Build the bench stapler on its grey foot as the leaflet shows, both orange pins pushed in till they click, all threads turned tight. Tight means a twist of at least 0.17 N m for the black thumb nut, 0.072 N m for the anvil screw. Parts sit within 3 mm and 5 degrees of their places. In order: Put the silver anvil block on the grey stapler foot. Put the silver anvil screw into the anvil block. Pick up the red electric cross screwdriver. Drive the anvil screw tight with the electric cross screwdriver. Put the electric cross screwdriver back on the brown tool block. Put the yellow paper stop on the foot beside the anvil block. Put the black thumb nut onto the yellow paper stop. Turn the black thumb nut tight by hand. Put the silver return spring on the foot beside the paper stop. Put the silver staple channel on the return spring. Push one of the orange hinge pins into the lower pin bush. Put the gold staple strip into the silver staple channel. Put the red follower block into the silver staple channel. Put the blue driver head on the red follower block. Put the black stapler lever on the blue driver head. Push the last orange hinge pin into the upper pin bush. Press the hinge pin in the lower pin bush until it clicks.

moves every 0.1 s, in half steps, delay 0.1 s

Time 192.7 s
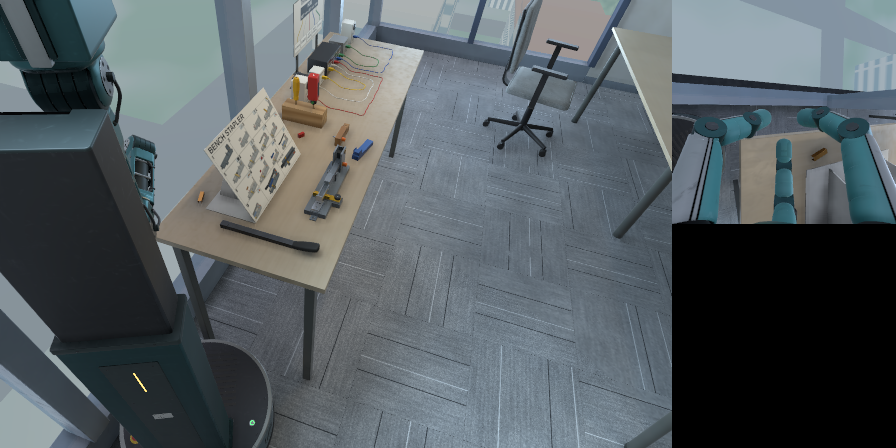C547 R352715481472582550569481570033t500475652i522512653m479512652e396669400

R500552500e500542500
R500548500e500540500
R500540500e500540500
R500540500e500540500
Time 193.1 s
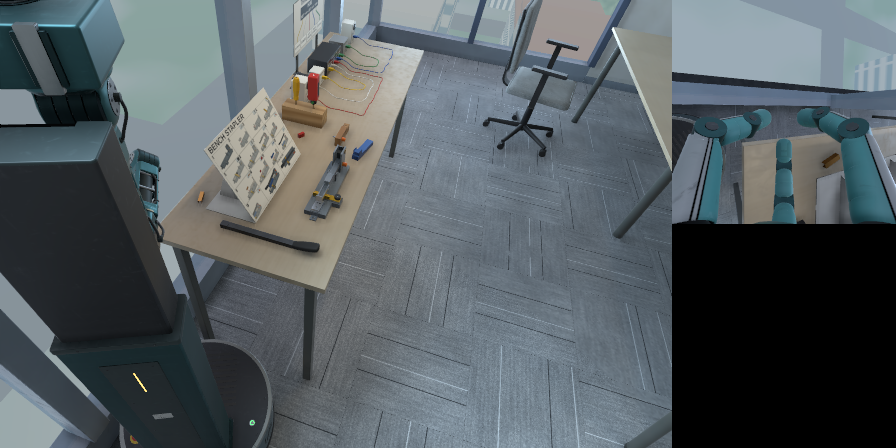C547 R352726481472582550569481570033t500475652i522512653m479512652e396678400

R500538500e500540500
R500540500e500540500
R500538500e500540500
R500532500e500540500
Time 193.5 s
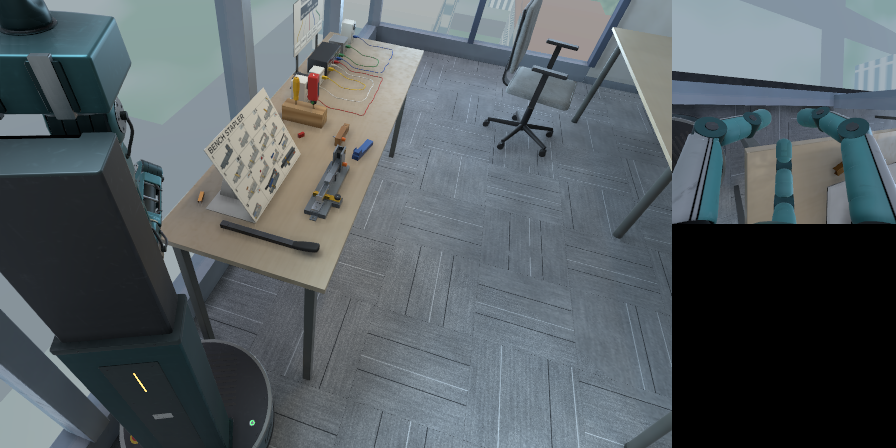C547 R352735481472582550569481570033t500475652i522512653m479512652e396687400

R500516500e500530502
hold
hold
hold
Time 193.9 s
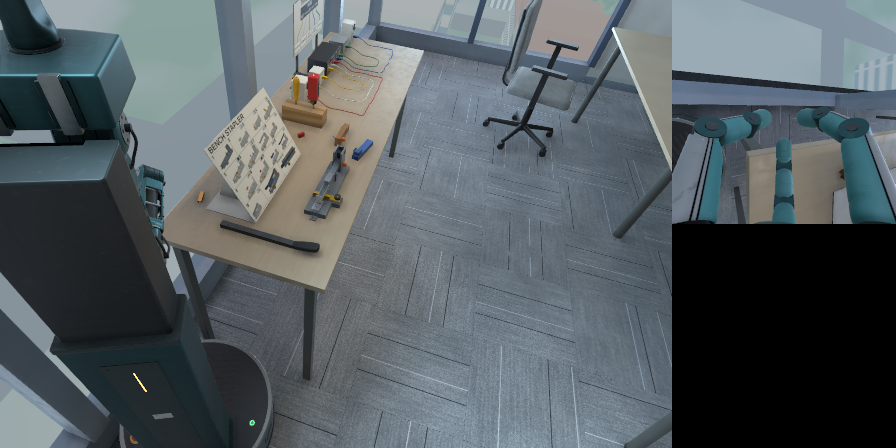C547 R352738481472582550569481570033t500475652i522512653m479512652e396693400

hold
R502500500500498498500
R513494506505490491500
R526490514513480484500
R537498522518468474500
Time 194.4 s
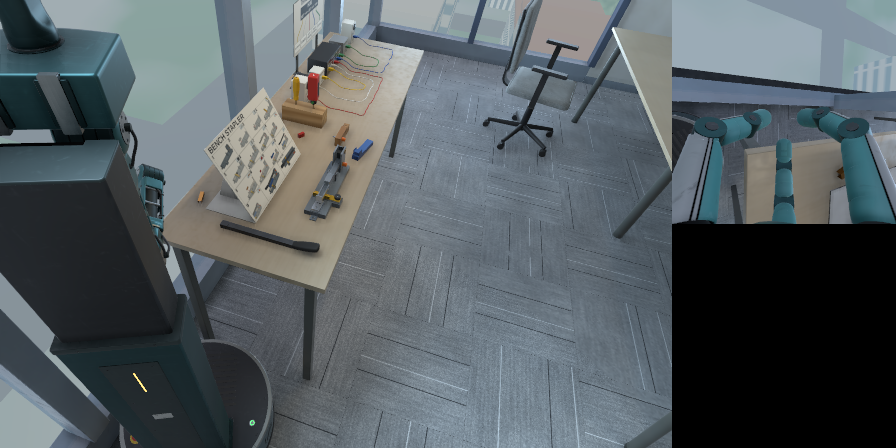C547 R353737482473582551566478572033t500475652i522512653m479512652e396693401

R543510525522460465500
R541516524520458461500
R535514524520458461500
R529510521520456463500
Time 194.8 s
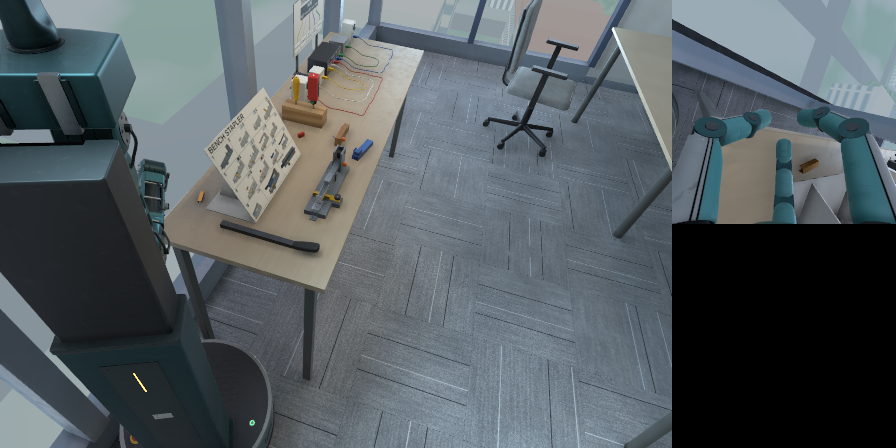C547 R362738487477580556536454581033t500475652i522512653m479512652e395693405

R524508518518456462500
R519504519516456460500
R517502519514456460500
R517502521512456459500
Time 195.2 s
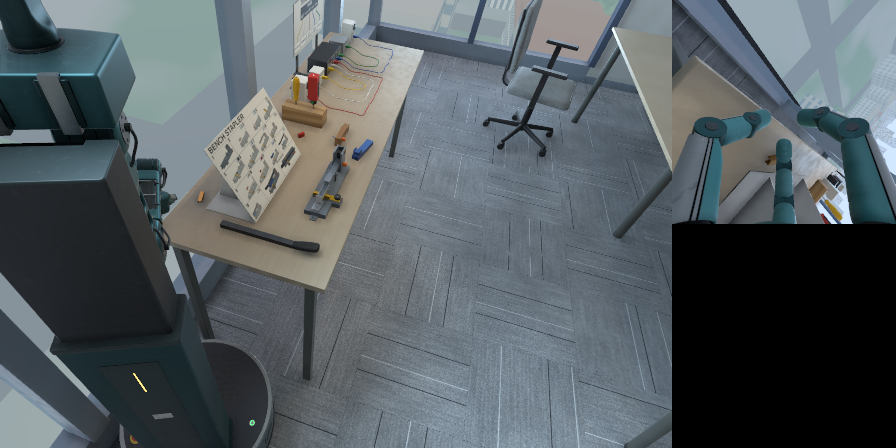C547 R368740491480578560492438578033t500475652i522512653m479512652e394693407

R517500521510454461500
R519496523506454462500
R522496528502454462500
R525496532496452461500
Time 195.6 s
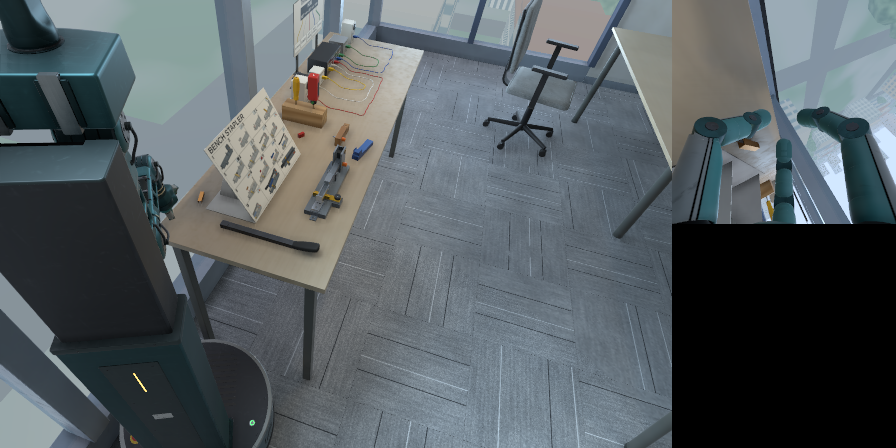C547 R372740496482579559449441563033t500475652i522512653m479512652e393693411

R529496535490452462500
R533496537483454465500
R534496540477454468500
R536496542470456469500
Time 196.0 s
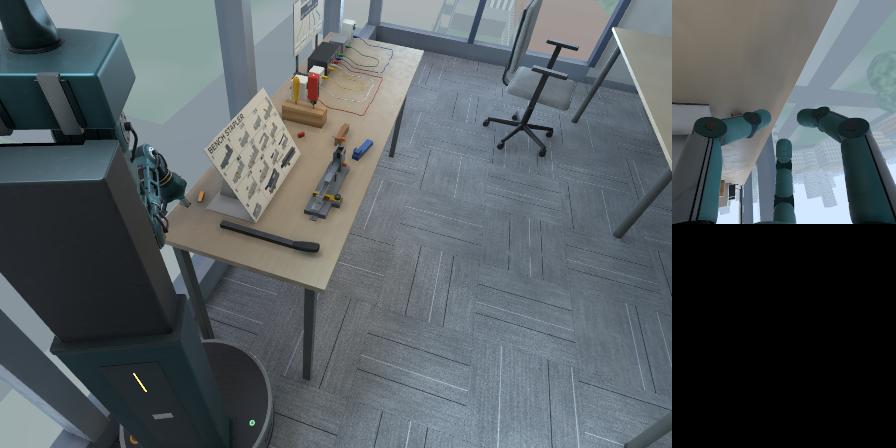C547 R378739503485587547416464541033t500475652i522512653m479512652e390691421

R538498542468458473500
R540502545463458476500
R540508543461460478500
R531518535468468485500
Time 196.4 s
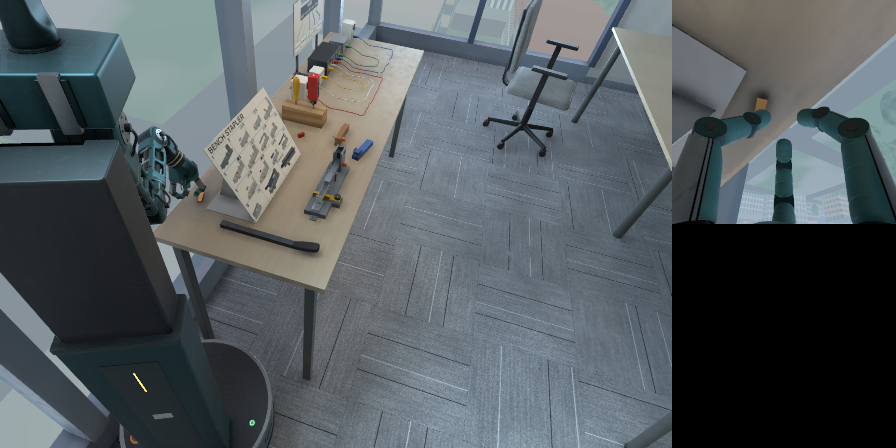C547 R387739512493598519402490515033t500475652i522512653m479512652e387685439

R523526524477476490500
R513518510487488494500
R504506503
hold
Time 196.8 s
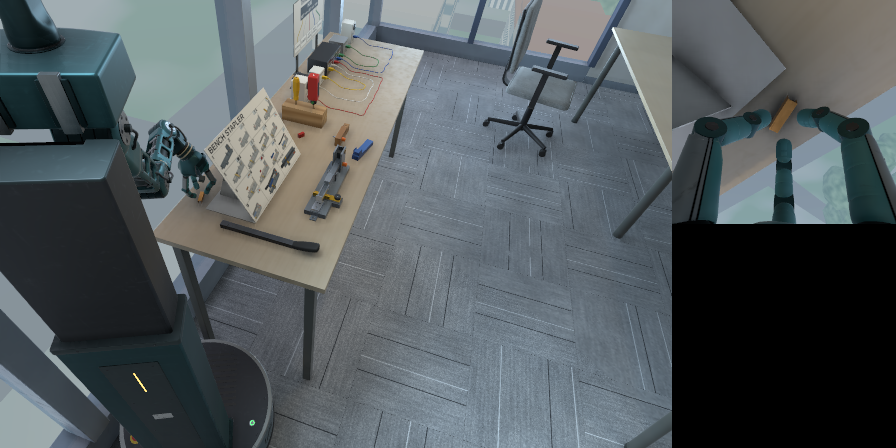C547 R393744517500600499400500498033t500475652i522512653m479512652e386678452

hold
R496512499502500500500
R492524499
R494528499
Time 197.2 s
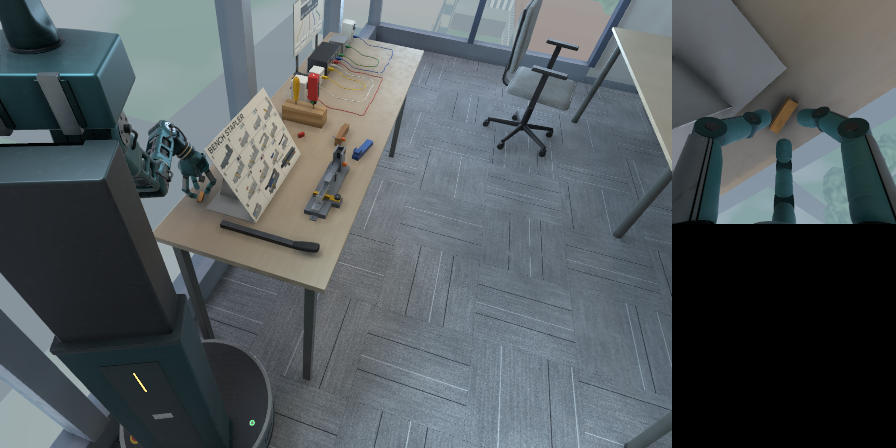C547 R392745517500600500400500498033t500475652i522512653m479512652e386678453

R498524500
R500514500
hold
hold
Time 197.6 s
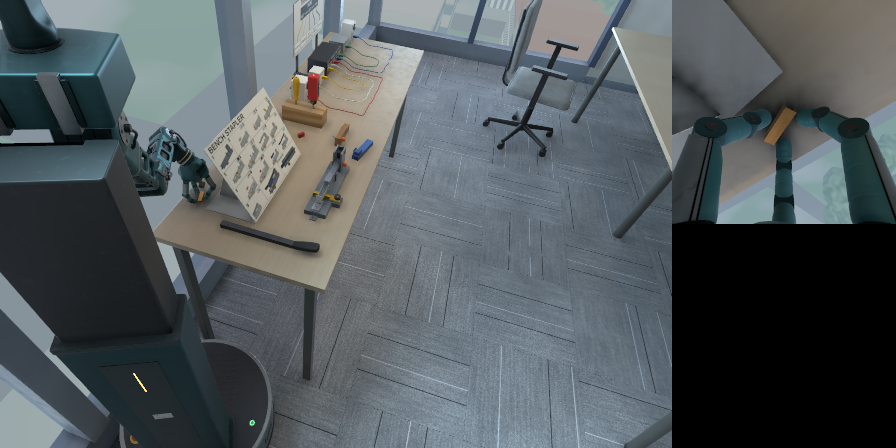C547 R392750517500600500400500498033t500475652i522512653m479512652e386677453

Rt500502500i497498500m502499500
Rt500504500i495497500m504498500
Rt500504500
Rt500504500i495497500m504498500
Rt500504500i495497500m504498500
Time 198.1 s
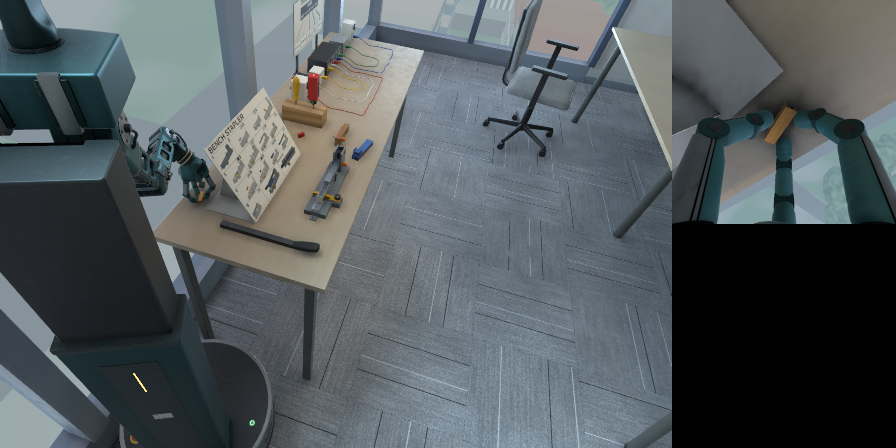C547 R392750517500600500400500498026t500479652i518510653m482511652e386677453

Rt500504500i495497500m504498500
Rt500502500i495497499m504498500
Rt500499500i499500499m504497500
Rm505497500
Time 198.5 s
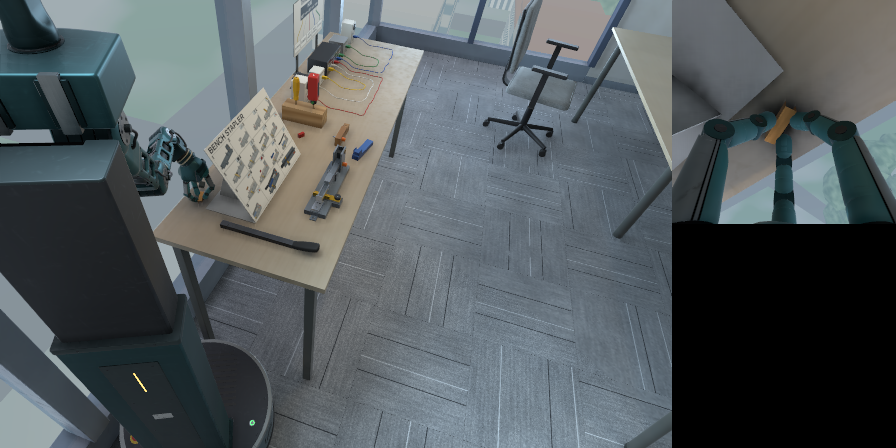C547 R392750517500600500400500498018t500481653i514508653m485509653e386677453

Rm505497500
Rm505497500
Rt500503499i499499499m503499498
Rt500506497i494497497m506497496
